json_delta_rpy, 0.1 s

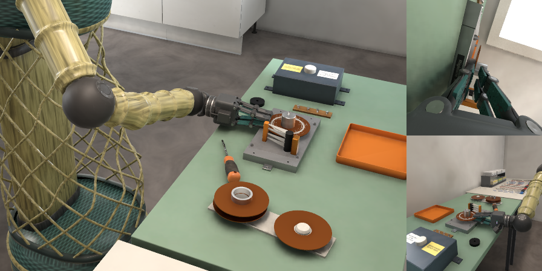R 717 -7 864, 99 10 -6, 6 0 100, 12. Camera 1088 -1362 1701, -32 78 -54, 92 40 3

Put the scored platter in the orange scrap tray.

{"arm": {"position": {"x": 1.3, "y": -0.2, "z": 0.1}}}
